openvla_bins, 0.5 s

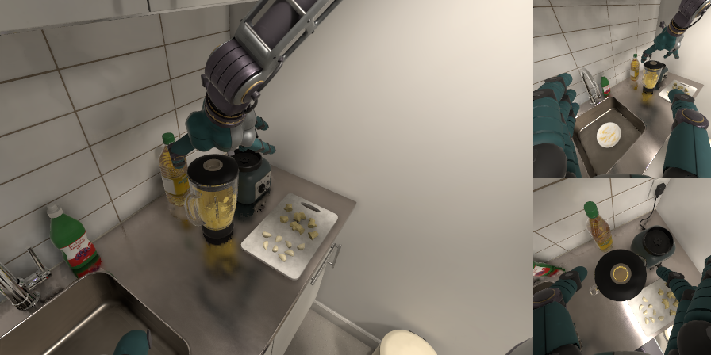R -146 -67 766, -28 29 92, 89 -27 36, 155, tips 0 -93 232, 37 164 206, 0 90 235, -37 160 211. L -244 180 236, -26 -40 88, 96 -7 26, 202, tips 0 120 232, 37 -117 234, 0 -117 234, -37 -117 234. Camera 740, 5 -78 -63

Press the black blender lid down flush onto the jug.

129 131 129 128 128 128 151 128 136 128 128 128 128 128 113 128 128 128 128 128 128 128 128 128 128 255 128 128 128 128 128 128 128 128 128 128 128 128
